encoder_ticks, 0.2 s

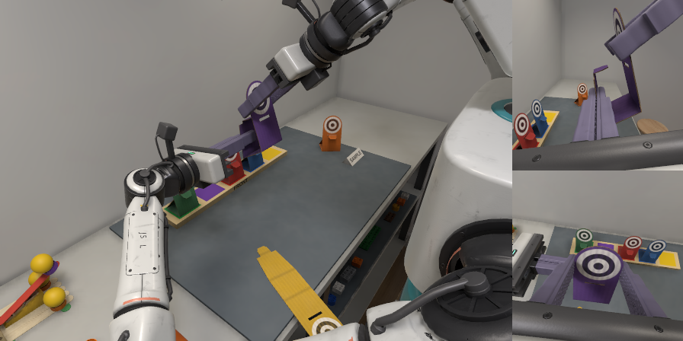R joints 136 21 -104 112 -94 76 92, 498 -40 1174, 71 1 -71, 1 -100 0, 67. L joints 54 32 -50 85 -42 53 -60, 519 -31 1098, 0 -100 0, -97 0 23, 0. Torso joints 364. Base. Camera 102 443 1412, 54 -65 -53, -77 -64 -1
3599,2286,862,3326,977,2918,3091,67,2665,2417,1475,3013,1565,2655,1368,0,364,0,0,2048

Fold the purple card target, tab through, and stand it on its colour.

3588,2286,856,3324,966,2909,3093,61,2646,2404,1507,3013,1534,2668,1232,0,364,0,0,2048
